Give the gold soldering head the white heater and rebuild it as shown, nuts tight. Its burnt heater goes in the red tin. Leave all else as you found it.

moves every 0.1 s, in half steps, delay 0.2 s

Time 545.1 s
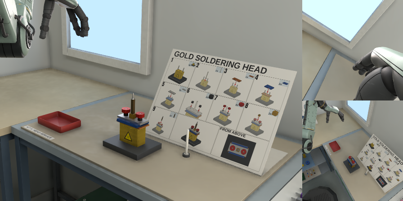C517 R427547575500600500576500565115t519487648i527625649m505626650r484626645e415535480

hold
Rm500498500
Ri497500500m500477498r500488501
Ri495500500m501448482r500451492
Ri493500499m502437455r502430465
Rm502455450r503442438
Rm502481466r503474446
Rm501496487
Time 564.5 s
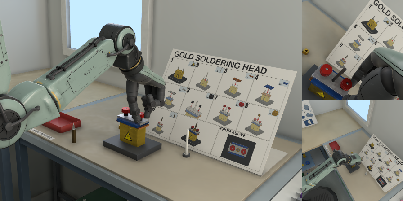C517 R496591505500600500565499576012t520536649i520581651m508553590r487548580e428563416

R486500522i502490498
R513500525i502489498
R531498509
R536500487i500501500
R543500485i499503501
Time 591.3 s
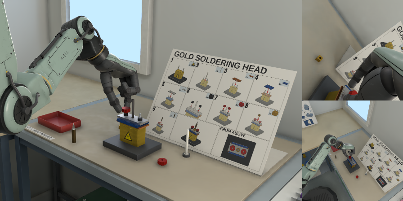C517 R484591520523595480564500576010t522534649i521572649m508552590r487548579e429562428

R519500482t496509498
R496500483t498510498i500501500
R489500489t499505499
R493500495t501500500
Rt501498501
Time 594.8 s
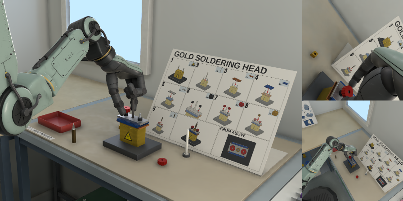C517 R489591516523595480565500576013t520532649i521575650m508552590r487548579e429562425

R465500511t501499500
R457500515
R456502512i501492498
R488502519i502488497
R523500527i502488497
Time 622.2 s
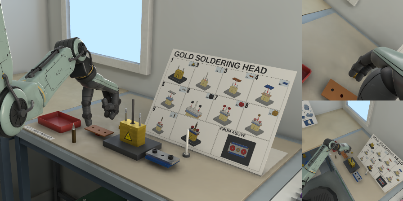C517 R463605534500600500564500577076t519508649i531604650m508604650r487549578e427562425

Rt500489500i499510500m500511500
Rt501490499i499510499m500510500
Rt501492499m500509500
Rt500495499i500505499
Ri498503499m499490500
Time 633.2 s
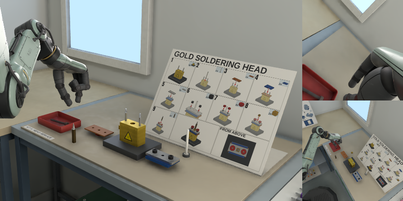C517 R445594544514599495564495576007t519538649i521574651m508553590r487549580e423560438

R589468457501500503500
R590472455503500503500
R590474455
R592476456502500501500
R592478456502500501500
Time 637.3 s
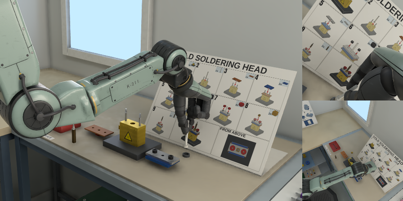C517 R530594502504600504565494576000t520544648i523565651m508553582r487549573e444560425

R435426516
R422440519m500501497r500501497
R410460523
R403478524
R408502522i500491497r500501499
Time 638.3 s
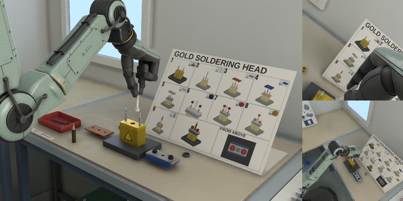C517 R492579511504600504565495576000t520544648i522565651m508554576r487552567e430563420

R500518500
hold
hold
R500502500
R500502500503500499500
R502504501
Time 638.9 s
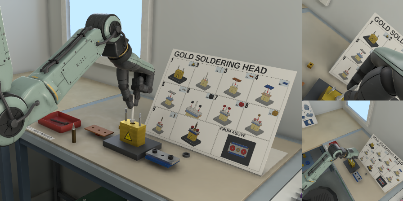C517 R491585512504600504565495576000t520544648i522565651m508554576r487552567e429563418

R502504501
R500506500502500501500
R500506500
R500504500
hold
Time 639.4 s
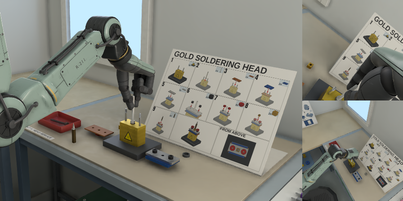C517 R491586512504600506565493576000t520544648i522565651m508554576r487552567e428563417

hold
hold
R500504500
R500510500
hold
hold
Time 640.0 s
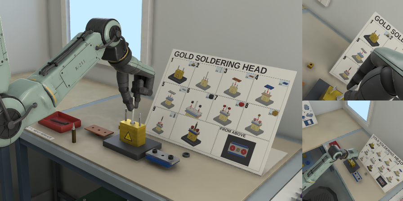C517 R491587512504600506565493576000t520544648i522565651m508554576r487552567e428563417

hold
R500502500t501504499i501496499
Rt500501500i500499500
Rt500499500i500501500
Rt500499500
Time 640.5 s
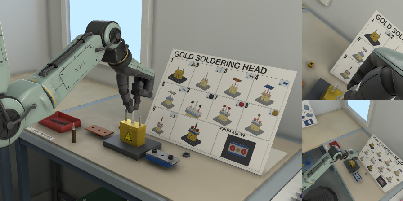C517 R491588512504600506565493576000t520544649i522566651m508554576r487552567e427563416

Rt500499500
Rt500499500i500501500
Rt500495500i499505500m500500501r500500501
Rt500493500i499509499m500500502r500498505
R500498500t500495500i499507499m500499508r500497508
R500494500t500501500i500501500m500499505r500497508
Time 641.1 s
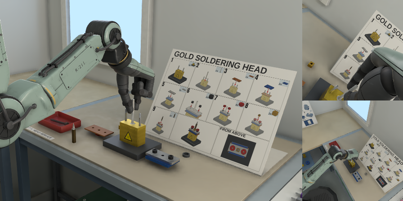C517 R491588512504600506565493576003t519540649i521569651m508554576r487551568e427563416

R500484500t500499500i500501500m500499508r500499506
R500472500t500496500i499504500m500500506r500500504
R500460500t500491500i499508500m500500506
R500456500t500490500i498510500
R500462500t500489500i499511500r500500501
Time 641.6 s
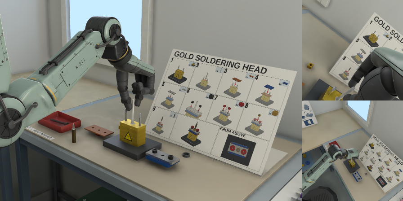C517 R491583512504600506565493576011t519534649i521577650m508553587r487548579e429563418

R500472500t500489500i499511500
R500482500t500489500i500511500m500500501
Rt500489500i500511500
Rt500489500i500511500
Rt500488500i500511500
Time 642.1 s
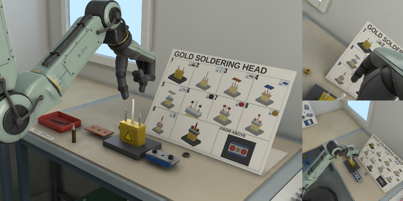C517 R491576512504600506565493576037t519518649i519594650m508553589r487548580e430563421

Rt500488500i500511500
Rt500491500i500508500
Rt500493500i502508500m499500508
Rt500492500i506510500m498506529
Rt501490499i507512499m498535551
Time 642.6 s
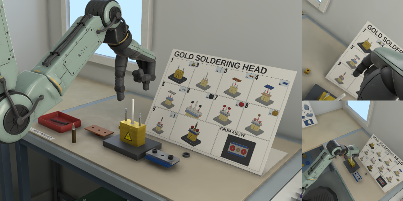C517 R491576512504600506565493576062t519500649i519610650m508553590r487548580e431563421

Rt501490499i508509499m501564549
Ri503505499m502558527
Ri503502500m501539506
Rm501517499
hold
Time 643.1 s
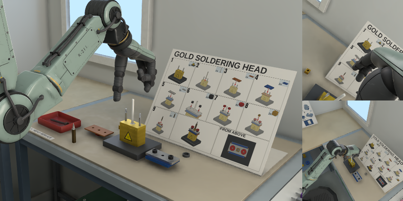C517 R491576512504600506565493576113t520488648i529625649m508614650r487548580e431563421

Ri501500500
hold
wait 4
R499496502t499508501i500494501m500496500
R493492506t499511501i500491501m500493500
R478498517497498501500t500513501i500489500m500490500
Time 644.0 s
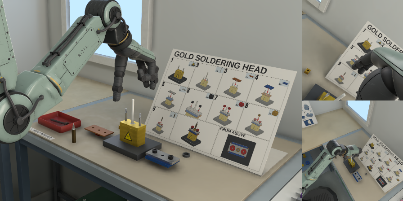C517 R491576512504600506565493576115t520488647i531625649m509626649r487548580e431563421

R462508529t500511500i500490499m500489500
R447522543497498501500t500511500i500490500m500489500
R437532552497498503500t500511500i500491500m500489500
R433540552497498503500t500511500i500490500m500490500
R435548551497498503500t500510500i500490500m500490500
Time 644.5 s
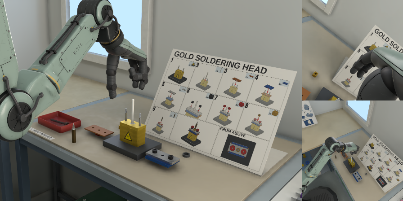C517 R481578520503600504564496577082t519507649i531607650m508610649r487548580e430562424

R439558546t500503500i500495500m500489500
R449566539499500502500t500502500i500495500m500495500
R462568528499500502500t500502500i500496500m500495500
R478562517499498502500t500502500i500498500m499500500r500500499
R491548507t500499500i500499500m500499500r499500500
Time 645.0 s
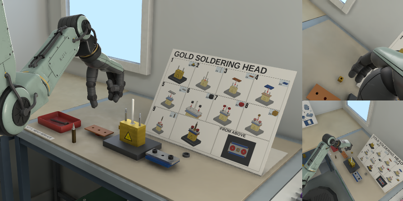C517 R465594533501600500563499577060t520517649i531596650m508596650r487548580e428562427

R497532501t500499500r500500501
R501516498t500504500i500498500m500498500r500500499
Rt500501500i500499500m500499500r501500500
Rt500503500i500499500m500499500
Rt500499500r500500501
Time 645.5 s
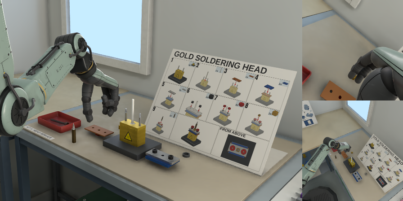C517 R463603534500600500563500578055t520519649i531593650m508594650r486548579e427562426

hold
Rt500499500
R500502500
R500516500
R500530500
R500542500
R500548500t500502500i500499500m500499500
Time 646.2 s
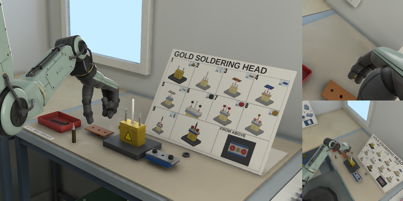C517 R463607534500600500563500578055t520519649i531593650m508593649r487548580e427562425

R500540500t500505500i500495500m500496500
R500528500m500496500
R500514500t500505500i500495500m500496500
Rt500504500i500495500m500496500
Rt500504500i500495500m500496500
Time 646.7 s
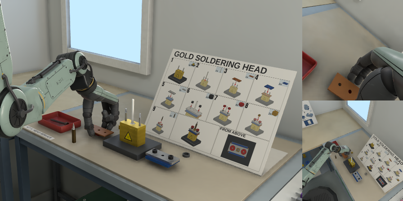C517 R463616534500600500563500578046t520524649i531588650m508589649r487548580e427562424

Rt500499500i501500500m500496500
Ri500501500m500496500
Rt500505499i500497500m500499500
Rt501514498i499493499m500497499r500500497
Rt501520496i499490498m500494498r500500496
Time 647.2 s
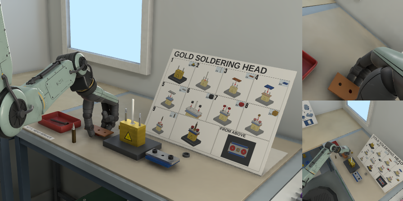C517 R463616534500600500563500578042t520524649i531585650m508585650r487548580e427562424

Rt501520496m500492498
Rt502520496i499489498m499491497r500500496
hold
Rr500500497
Rr500501497
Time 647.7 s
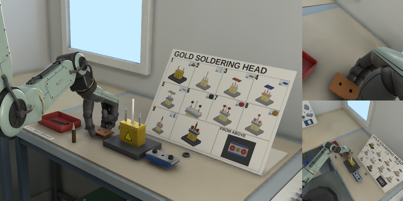C517 R463616534500600500563500578039t519527649i531584650m508585650r487549574e427562424

R500496500
R501480498r500501497
R503460497
R509436493r500501497
R518420488
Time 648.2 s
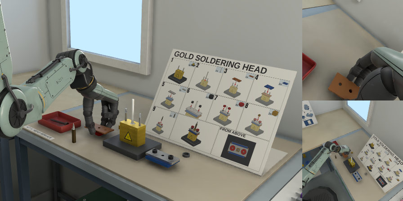C517 R463612534500600500563500578039t519527649i531584650m508585649r487550570e427562424

R528414479500502500500
R538414472r500501499
R544420467
R551426461
R557434457497502501500
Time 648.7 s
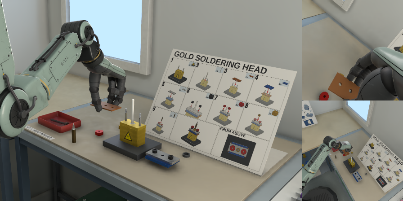C517 R472589528500600501563499578039t519527649i531584650m508585649r487551567e429562425

R560440456
R561454454498502499500
R557472457
R544494467
R528512479
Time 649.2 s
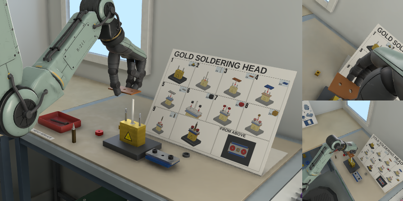C517 R487575515500600501564499577039t519527649i531584650m508585649r487551567e433562426

R513524490
R503526497
R501516498
hold
R500500500
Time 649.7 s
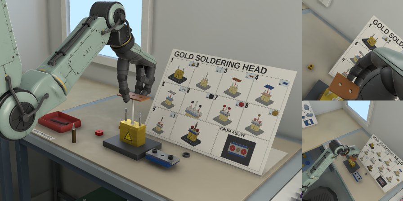C517 R491580512500600500564500577039t519527649i531584650m508585649r487551567e432562423

hold
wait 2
R500500500500502500500
R500502500
R500504500500502500500
R501504498
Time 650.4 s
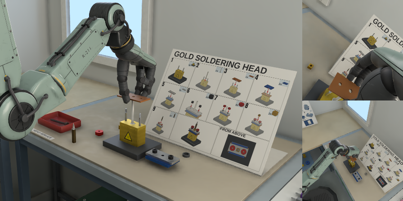C517 R491580512500600500565500576039t519527649i531584650m508585649r487551567e432562423

R501506498
R500506500
R500504500
hold
hold
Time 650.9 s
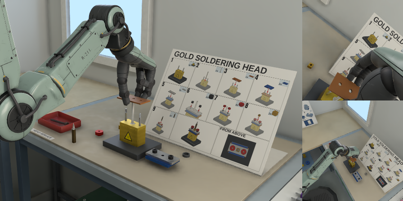C517 R491581512500600500565500576039t519527649i531584650m508585649r487551567e431562422

hold
R500514500
R500528500500502500500
R500534500i498489497m500491498
R500530500
R500524500
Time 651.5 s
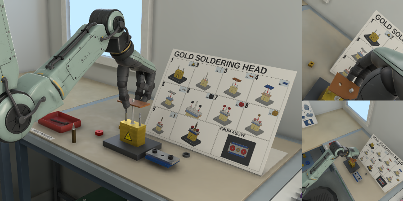C517 R491586512500600500566500575039t519527649i531584650m508585649r487551567e430563421

R500518500
R500516500
R500516500
R500514500
R500512500
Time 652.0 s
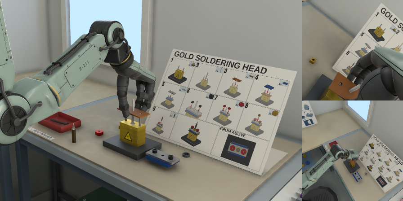C517 R491592512500600500566500575039t519527649i530584650m508584650r487551567e429563419

hold
hold
hold
R499502497
hold
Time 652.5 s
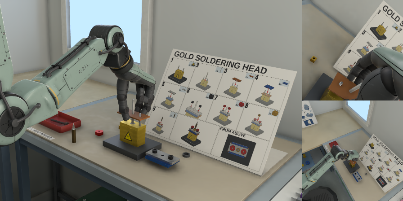C517 R491593512500600500566500575039t519526649i530584650m508584650r487551567e429563419

hold
R502502501
hold
R501502503
R502502501
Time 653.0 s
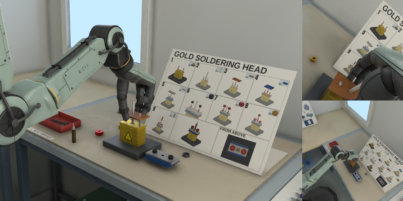C517 R491593512500600500566500575039t520526649i530584650m508584650r487551567e429563419

R500502500
hold
R497502501
hold
R503502499
hold
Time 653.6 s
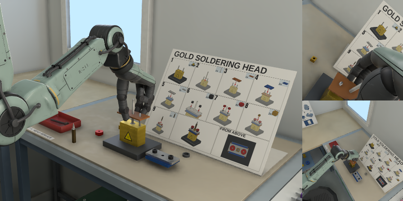C517 R491593512500600500566500575039t519526649i530584650m508584650r487551567e429563419

R503498499
hold
R500498500
R500500500
hold
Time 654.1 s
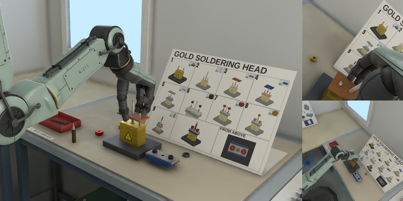C517 R491593512500600500566500575039t520526649i530584650m508584650r487551567e429563419

R500502500
hold
hold
hold
R500512500t500520496m500492497
R500524500
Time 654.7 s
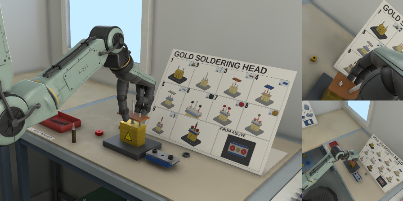C517 R491594512500600500566500575039t520526649i530584650m508584650r487551567e429563418

R500528500
R500524500
R501514498
hold
hold
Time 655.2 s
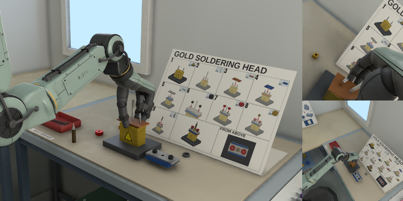C517 R491600512500600500566500575039t519526649i530584650m508584650r487551567e428563417

R500502500t501510498i500495499m500496499
Rt500499500i500499500m500499500
Ri500501500m500501500
hold
R500502500t500500499i500501500m500501500
Rt500499500i500501500m500501500
R502498501t500495500i500505500m500505500r500500501
R500492500t500498500i500503500m500503500r500499504
R500472500t500497500i500505500m500505500r500498506
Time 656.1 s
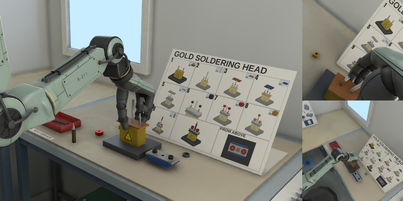C517 R491600512500600500566500575044t519523649i531586650m508586650r487551567e428563417

R500452500t501495500i500507500m500507500r500498507
R500426500t501493500i500509500m500508500r500499506
R500410500i500506500r500499505
R502410501r500499504
R504424495
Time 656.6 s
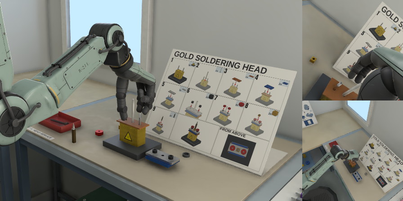C517 R491587512501600500566499575062t519516649i531597650m509597650r487549576e431562421

R516444483
R528464469
R547490450499498502500
R560514434
R562538430500498500500
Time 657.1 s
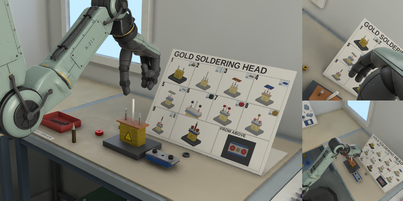C517 R496571507501600501566499575065t519514649i531598650m509598650r487548579e435562424

R558556435
R547574446
R537586459498500499500
R522590474
R509582489
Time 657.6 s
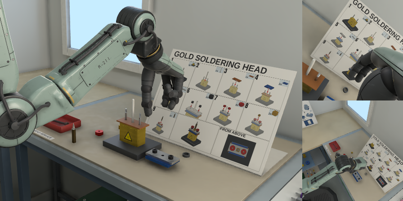C517 R511586490499600500565500576065t519514649i531598650m509598650r487548579e431563416

R502562496
R500538500
R500518500
R500506500
hold
